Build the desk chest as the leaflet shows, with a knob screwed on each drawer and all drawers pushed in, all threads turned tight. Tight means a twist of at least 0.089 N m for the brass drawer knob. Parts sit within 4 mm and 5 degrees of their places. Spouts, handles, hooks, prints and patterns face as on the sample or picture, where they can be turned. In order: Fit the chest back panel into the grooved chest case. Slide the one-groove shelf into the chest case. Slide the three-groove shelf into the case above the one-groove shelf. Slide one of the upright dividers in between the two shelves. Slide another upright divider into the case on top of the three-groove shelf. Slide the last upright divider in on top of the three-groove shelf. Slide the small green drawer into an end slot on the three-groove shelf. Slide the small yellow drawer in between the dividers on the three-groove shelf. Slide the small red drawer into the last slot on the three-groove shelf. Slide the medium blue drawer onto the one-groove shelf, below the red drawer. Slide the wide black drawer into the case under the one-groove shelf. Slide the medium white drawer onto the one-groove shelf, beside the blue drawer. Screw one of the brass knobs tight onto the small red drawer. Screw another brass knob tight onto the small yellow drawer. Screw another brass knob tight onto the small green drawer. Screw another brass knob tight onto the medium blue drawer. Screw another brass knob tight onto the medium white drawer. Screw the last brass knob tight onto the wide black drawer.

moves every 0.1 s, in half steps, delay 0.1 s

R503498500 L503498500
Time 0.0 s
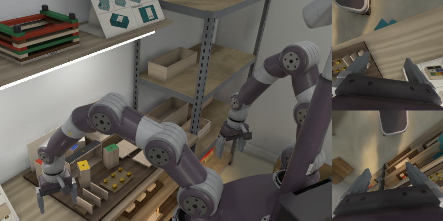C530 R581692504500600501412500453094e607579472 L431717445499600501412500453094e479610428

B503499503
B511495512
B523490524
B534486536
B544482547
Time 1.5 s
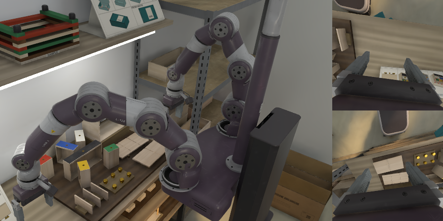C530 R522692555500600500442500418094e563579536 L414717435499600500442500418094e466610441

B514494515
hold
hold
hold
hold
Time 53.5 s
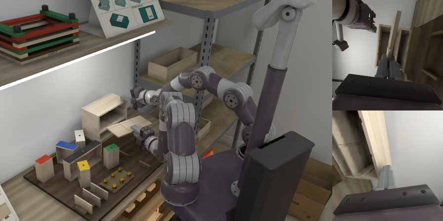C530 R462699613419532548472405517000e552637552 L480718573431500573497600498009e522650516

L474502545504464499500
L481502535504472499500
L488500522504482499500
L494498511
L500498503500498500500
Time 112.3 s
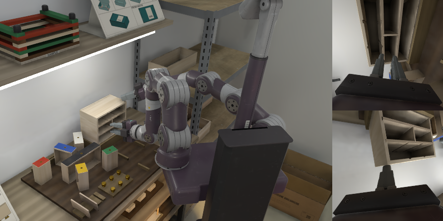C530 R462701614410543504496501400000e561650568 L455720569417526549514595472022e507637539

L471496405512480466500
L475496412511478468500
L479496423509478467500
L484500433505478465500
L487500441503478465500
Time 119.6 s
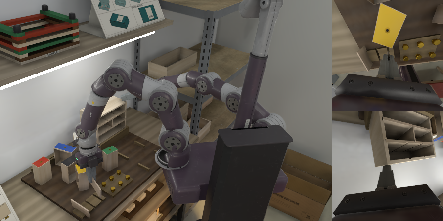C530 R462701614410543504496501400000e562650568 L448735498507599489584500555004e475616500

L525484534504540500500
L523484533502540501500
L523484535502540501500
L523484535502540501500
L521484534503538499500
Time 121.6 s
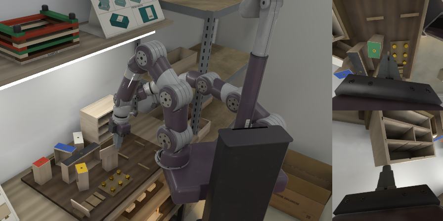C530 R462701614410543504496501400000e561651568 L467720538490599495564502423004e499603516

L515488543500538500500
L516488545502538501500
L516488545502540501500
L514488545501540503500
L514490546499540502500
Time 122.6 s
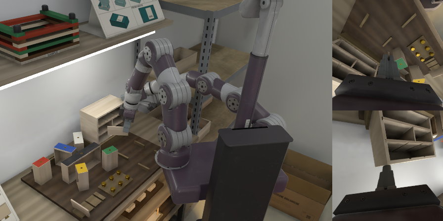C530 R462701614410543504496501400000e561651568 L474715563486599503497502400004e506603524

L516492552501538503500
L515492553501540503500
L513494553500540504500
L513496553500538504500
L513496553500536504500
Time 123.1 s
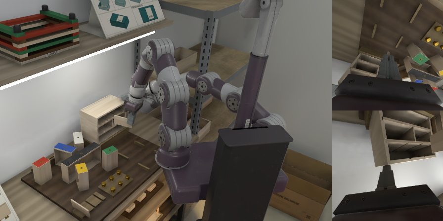C530 R462701614410543504496501400000e561650568 L478714577484599507462501407004e507604530

L510496540501528503500
L507496525500518500500
L504498510500510500500
hold
hold
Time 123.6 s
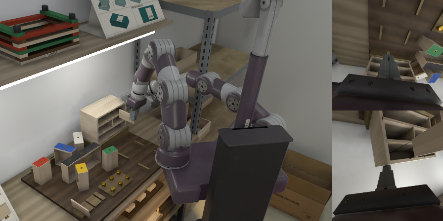C530 R462701614410543504496501400000e561650568 L480713585485598510445500416004e508606534

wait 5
L493498501
L487496506
L484496509501500498500
L486498509
L488498508
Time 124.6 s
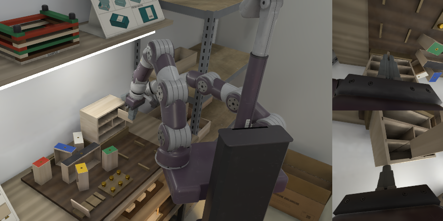C530 R462701614410543504496501400000e561650568 L478713586485598510446501416004e507607534

L491498507
L491498505
L491498505
L492498503
hold
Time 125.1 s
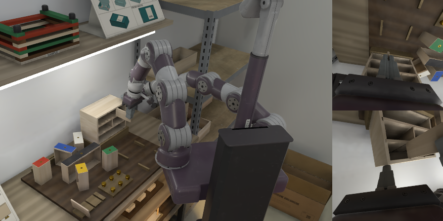C530 R462701614410543504496501400000e561650568 L475713587486598510445501416004e505608536

hold
hold
R503510497499500497500 L491498505
R503508497 L483498510
R503510499 L471498519
R501512496 L462498524
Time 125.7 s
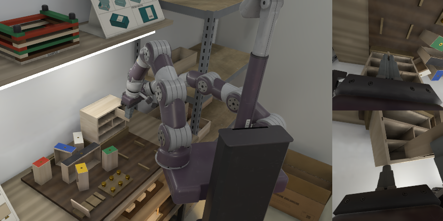C530 R463701614410543504496501400000e562650568 L473713588486598510445501416004e504608536

R501514496 L459500527
L459500527
L465500523
L474498517501500503510
L484498509
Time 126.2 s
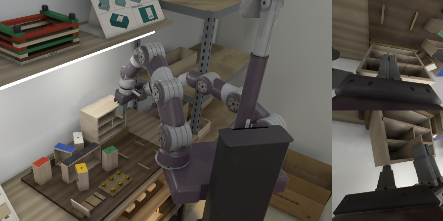C530 R462701614410543504496501400000e561651568 L464713594486599510445501416004e499613540

L495500502
hold
L505498498500500500500
L511498494
L520498487
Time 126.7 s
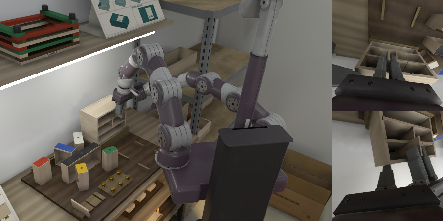C530 R462701614410543504496501400000e561651568 L462713595485598511445501416014e498614541

L534498479
L543498472
L540498475
L528500479
L509500484
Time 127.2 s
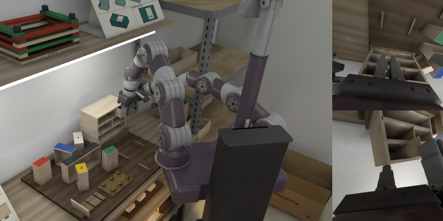C530 R462701614410543504496501400000e561651568 L470713590485598511445501416014e503610537

L493500486
L481500493
L475498503
L473498513
L474498517
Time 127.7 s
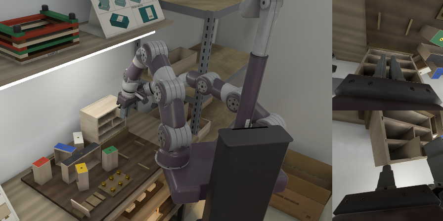C530 R462701614410543504496501400000e561651568 L468713588485598511445501416014e502609536

L474498517
L471498519
L473498519
L476498516
L486498509
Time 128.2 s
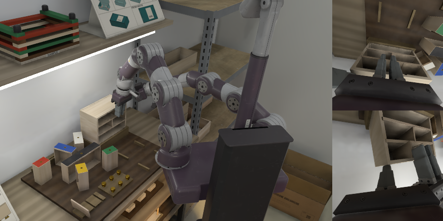C530 R462701614410543504496501400000e561651568 L461713592486599510445501416014e498613539

L494498504
hold
hold
L514498493
L526498478502498501508
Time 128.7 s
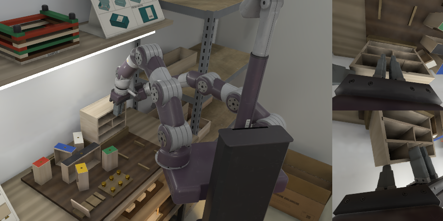C530 R462701614410543504496501400000e561651568 L460713593486598510445501416014e497614540

L523502458501486498500
L510504444501474498500
L496506436501466496500
L489506435500462496500
L487506435500460496500
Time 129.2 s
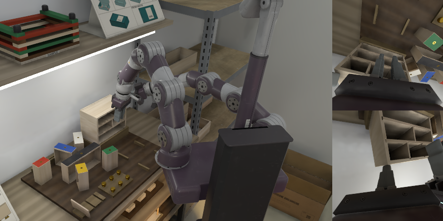C530 R462701614410543504496501400000e561651568 L462714581486599509462503407022e499609534

L487506436499462497500
L486504438499462497500
L486504438499460497500
L487504441498460499500
L486504443498462499500
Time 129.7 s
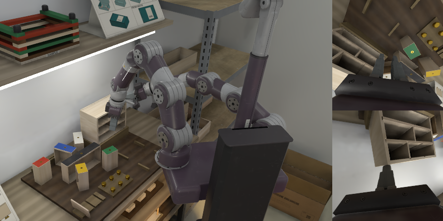C530 R462701614410543504496501400000e561651568 L458716565487599504497504400022e497607527

L489504442498462499500
L488504444498462499500
L487504445498462499500
L487504445498460499500
L489504446498460499500
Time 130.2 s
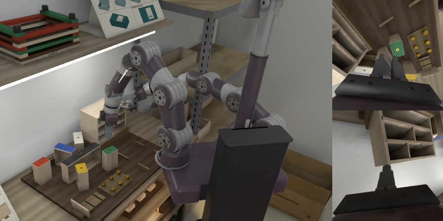C530 R462701614410543504496501400000e561651568 L454717550488599499531503405022e494606522

L489502448498460499500
L489502448498462499500
L489504448500462500500
L490506451500462500500
L489504452498460499500
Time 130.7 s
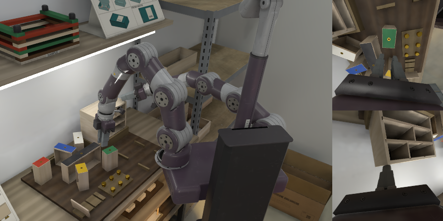C530 R462701614410543504496501400000e561651568 L451719536490599494563502422022e492605516

L489504452498462499500
L489504452498462499500
L489506452500462500500
L488506454500460500500
L490506455498460499500
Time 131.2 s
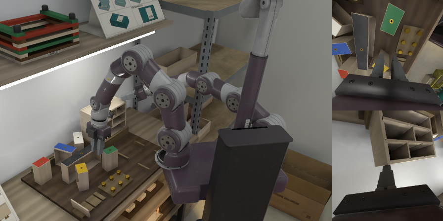C530 R462701614410543504496501400000e561651568 L447721524494599492586501449022e488606512

L489506457498462499500
L489508457497462501500
L487508456497462501500
L487508456498462499500
L489510457500460500500
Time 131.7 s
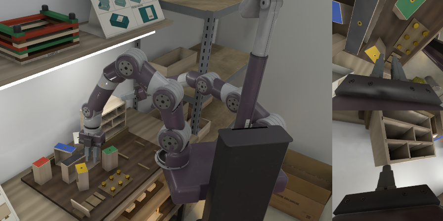C530 R462701614410543504496501400000e561651568 L444723512498599489598500482022e484608507

L489510457500460500500
L489510459497462501500
L489512459497462501500
L487514458498462499500
L487514458498462499500
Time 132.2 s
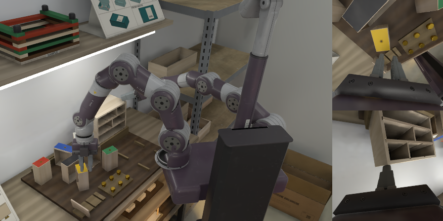C530 R462701614410543504496501400000e562651568 L440726501503599489598499517022e479611501

L489514459498462499500
L489516459496460499500
L486518460496460500500
L486520460496462500500
L488520461498462499500
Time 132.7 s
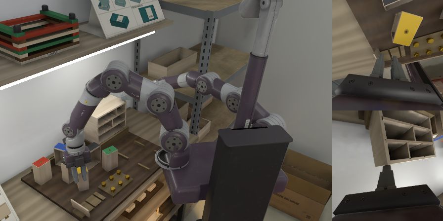C530 R462701614410543504496501400000e562651568 L436731490508599489586499551022e473616496

L488522461498462499500
L486524460496462500500
L486526460496464500500
L486524464496464500500
L490520472498472499500
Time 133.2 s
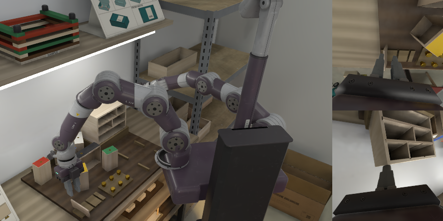C530 R462701614410543504496501400000e562651568 L433738480513599491564499577022e467623489

L494512483498482499500
hold
R505514498 L501500498
L502498501499500502500
hold
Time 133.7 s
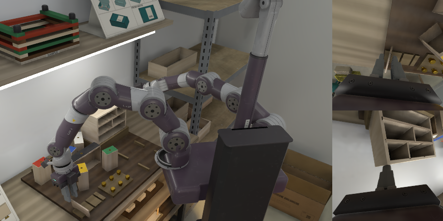C530 R462701614410543504496501400000e562650568 L431740476514599491555499584022e464626486

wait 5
L499500502
hold
L502498501
hold
L502498501
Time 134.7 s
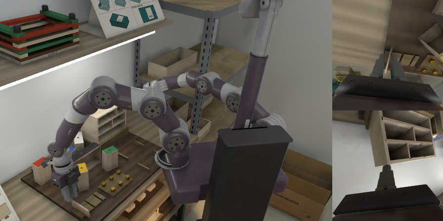C530 R462701614410543504496501400000e562650568 L431740477514599491555500584022e464626486

hold
hold
hold
L502514501
L500530500
L500540500
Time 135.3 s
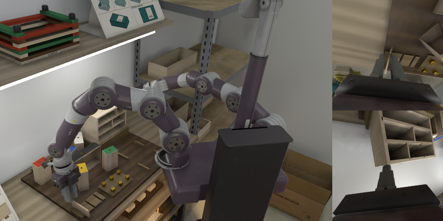C530 R462701614410543504496501400000e562650568 L431742477514599491555500584022e464627486

L502538501
L509528510
L512516518
L511506515
hold
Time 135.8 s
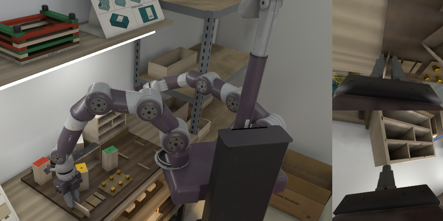C530 R462701614410543504496501400000e562650568 L433750479514599491555500584022e461633487

hold
L501500498500500500478
hold
L502498501
hold
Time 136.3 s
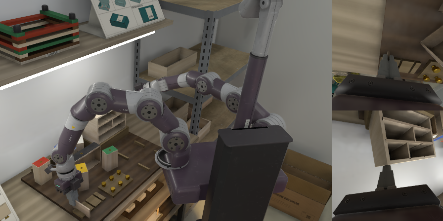C530 R462701614410543504496501400000e562650568 L433750479514599491555500584004e461633487

hold
hold
L502482501
L502464501
L507450505500506500500
L513446512501514498500
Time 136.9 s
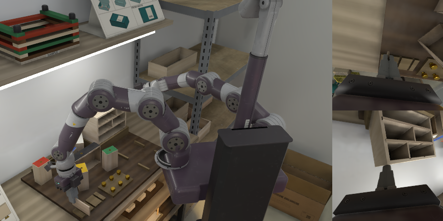C530 R462701614410543504496501400000e562650568 L433745479514599491555500584004e462630487

L522458520503524497500
L527472528503534497500
L528480533503538497500
L527480535503540497500
L529480535504540500500
